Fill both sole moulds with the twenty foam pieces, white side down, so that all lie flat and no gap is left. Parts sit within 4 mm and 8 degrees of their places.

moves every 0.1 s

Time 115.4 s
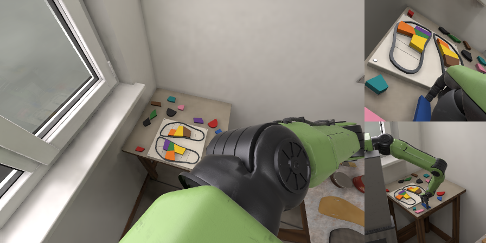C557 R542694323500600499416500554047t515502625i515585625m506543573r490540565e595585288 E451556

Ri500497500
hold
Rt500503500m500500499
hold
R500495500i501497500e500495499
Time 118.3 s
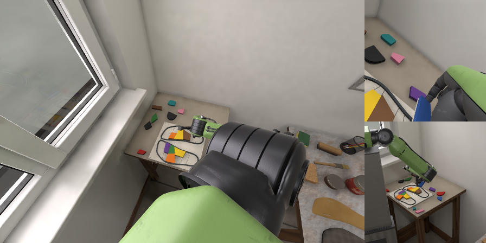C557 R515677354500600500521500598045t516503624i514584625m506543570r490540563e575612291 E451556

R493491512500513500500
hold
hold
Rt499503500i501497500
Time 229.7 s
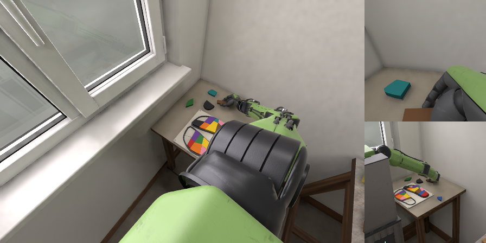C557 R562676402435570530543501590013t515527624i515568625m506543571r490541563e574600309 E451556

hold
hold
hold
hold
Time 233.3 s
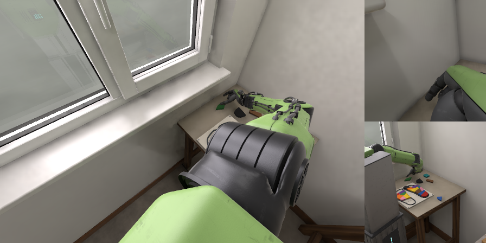C557 R562668402433570523539507592045t515505624i515588625m506543574r490540566e580591311 E451556

hold
hold
hold
R501498500500499499500
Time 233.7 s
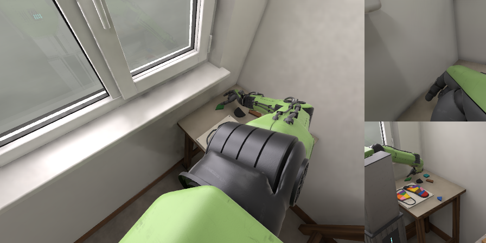C557 R562669402433570523539507592045t515505624i515588625m506543574r490540566e580591311 E451556

R508492501502493493500
R516485502504487485500
R522480503504483480500
R524479503505481479500
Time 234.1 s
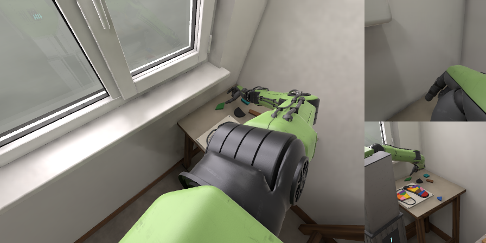C557 R569663403444581516523496597045t515505624i515588625m506543574r490540566e582584314 E451556

R524479503505480478500
R524479503504480478500
R523478503504480478500
R524479503504480478500
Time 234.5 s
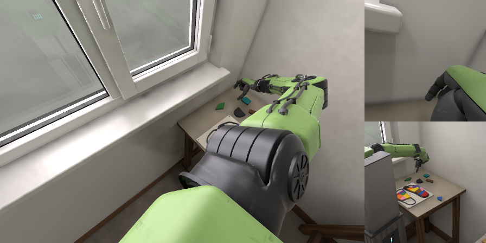C557 R579656404467594510494488599045t515505624i515588625m506543574r490540566e582574318 E451556

R524480503504479478500
R524480503504479478500
R524481503503480478500
R524482503503481478500
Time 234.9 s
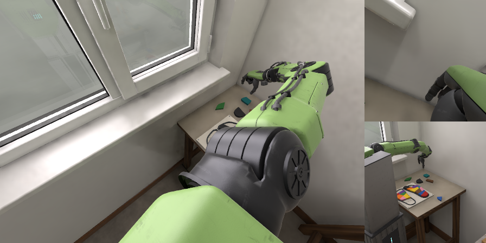C557 R593646406501599510455491589045t515505624i515588625m506543574r490540566e580566322 E451556

R521484503503483481500
R516487502502486485500
R509493501501492492500
R502497501500498497500
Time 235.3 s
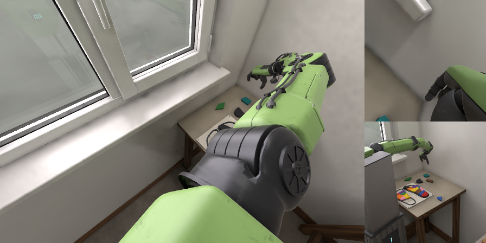C557 R601641407520597516437500577045t515505624i515588625m506543574r490540566e579563324 E451556

R500500500
hold
hold
hold
R500501500
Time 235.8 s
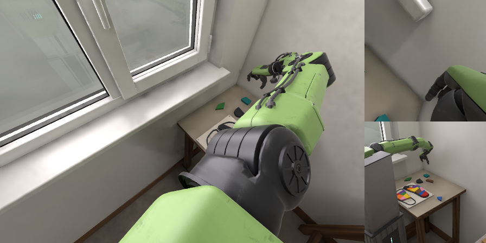C557 R601641407521597516437501578045t515505624i515588625m506543574r490540566e579563325 E451556

R499506500e500507500
R499514500e500515500
R500520500e500521500
R501525501e501523499
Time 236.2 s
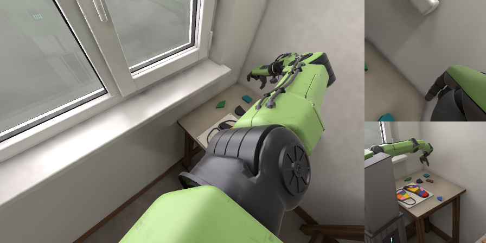C557 R601641407521597516437501578045t515505624i515588625m506543574r490540566e579564325 E451555

R500527500e501524498
R500525500e501523499
R500523501e500522499
R500522501e500522500
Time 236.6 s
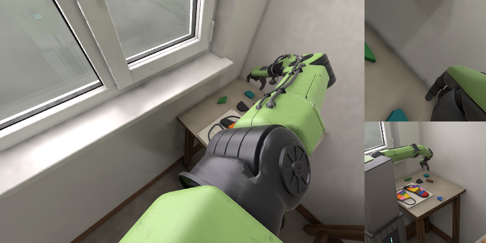C557 R601642407521596516437501578045t515505624i515588625m506543574r490540566e579563324 E451556

R501521501e500522500
R501521501e500522500
R500522501e500522500
R500520501e500521500
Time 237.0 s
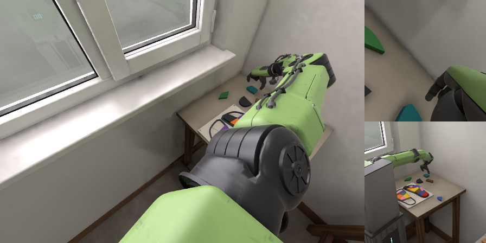C557 R601642407521596516437501578045t515505624i515588625m506543574r490540566e579563324 E451556

R500514501e499519501
R500506501e499510501
hold
hold
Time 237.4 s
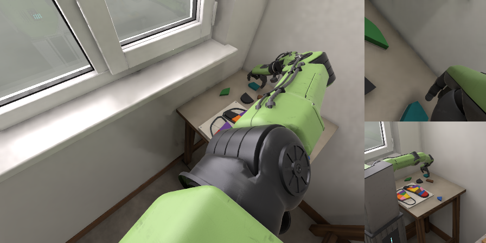C557 R601640407521597516437501578045t515505624i515588625m506543574r490540566e579563325 E451556

hold
R500501499
hold
R500507499502500499500
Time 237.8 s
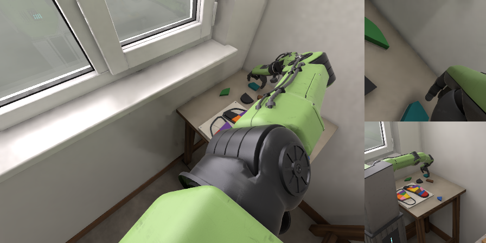C557 R601641407521597516437501578045t515505624i515588625m506543574r490540566e579563325 E451556

R499515499503501498500t500503500i500498500
R499513499503502498500t500506500i500495500
Rt500506500i500495500
Rt500505500i500495500
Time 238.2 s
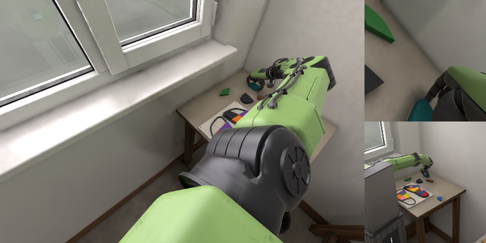C557 R601645407523596519438500579038t515510624i515584625m506543574r490540566e580565323 E451556

Rt500504500i500495500
Rt500503500i500495500
Rt500499500i500499500
Rt500502500i500498500m500500499r500500499
Rm500500498r500500498
Rt500503500i500497500m500500497
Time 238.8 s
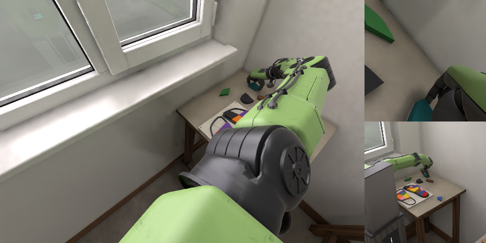C557 R601645407523596519438500579034t515512624i515580625m506543573r490540564e580565323 E451556

Rt500503500r500500498
Rm500500498
Rt500504500i500497500
hold
R500498499
R500494499
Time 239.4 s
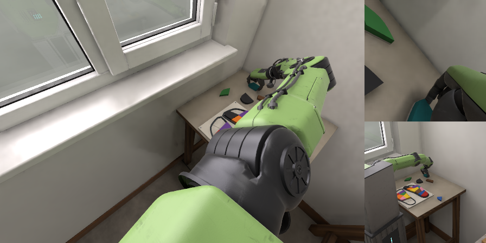C557 R601645407523595519438500579033t515513624i515580626m506543570r490540563e580565323 E451556

R499488499e500489500
R499483500e500484500
R499478500e499480501
R500474499e499477501
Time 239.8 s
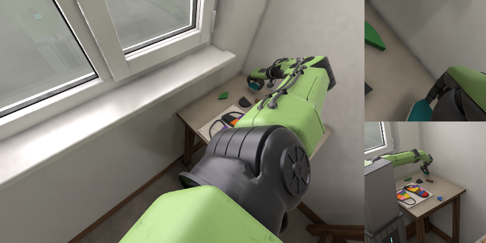C557 R601645407523596519438500579033t515513624i515580626m506543570r490540563e580566323 E451556

R500471499e499476502
R500473499e499477501
R499477498e500478500
R499479498e500478500
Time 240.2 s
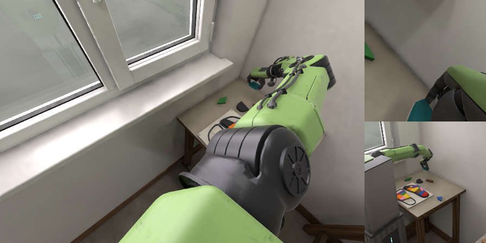C557 R601644407523596518438500578033t515514624i515579626m506543570r490540563e579565324 E451556

R499477498e500478500
R499476498e500478500
R499477499e500478500
R499477498e500478500
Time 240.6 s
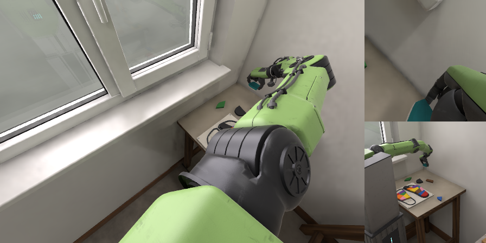C557 R601644407523596518438500578033t515514624i515579626m506543570r490540563e580564324 E451556

R499476498e500478501
R500476499e500478501
R499477499e500478500
R499478498e500478500
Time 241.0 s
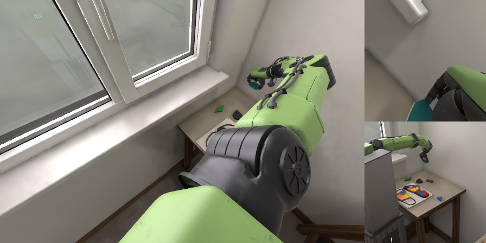C557 R601644407523596518438500578033t515514624i515579626m506543570r490540563e579565324 E451556

R499477498e500478500
R499478498e500478500
R499482499e501480499
R499488499e501485499
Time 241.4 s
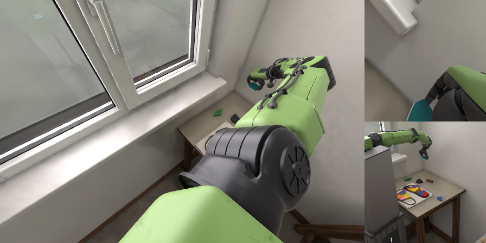C557 R601645407523595519438500579033t515514624i515579626m506543570r490540563e580566323 E451555

R500494499
R500498500
hold
hold
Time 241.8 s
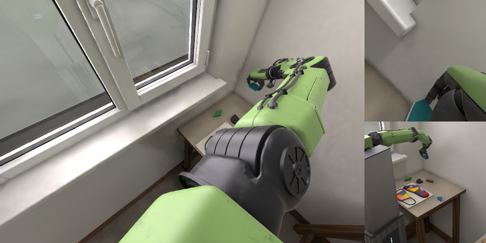C557 R601645407523596519438500579033t515514624i515579626m506543570r490540563e580565323 E451556

hold
R491512498499506500500
R481526496499512500500
R476532493500514500500
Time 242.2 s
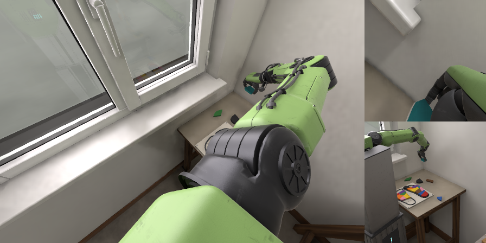C557 R595653406525596515448500585033t515514624i515579626m506543570r490540563e580564323 E451556

R474531489501515500500
R473529485502516499500
R473524481503515499500
R474521477504515500500
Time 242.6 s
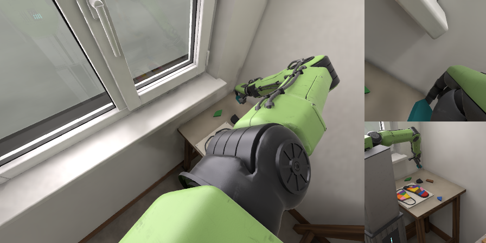C557 R584665398529595512469498595033t515514624i515579626m506543570r490540563e581564323 E451556

R474519473505515500500
R474516470505515501500
R475513467505515501500
R474512465505515501500
